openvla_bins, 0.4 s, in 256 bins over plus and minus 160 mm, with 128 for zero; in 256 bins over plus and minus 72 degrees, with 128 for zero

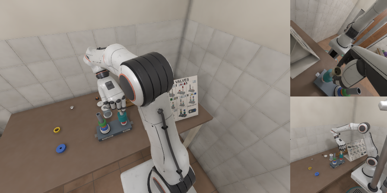R -145 61 683, 1 69 72, 57 59 -57, 21, tips 20 37 177, 21 96 178, 9 64 89, -14 60 79, -31 59 72. Base. Camera 738, 0 -70 -71

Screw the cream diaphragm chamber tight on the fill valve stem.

129 128 128 128 95 94 48 127 122 129 127 135 129 128 128 128 128 127 128 128 128 128 128 128 128
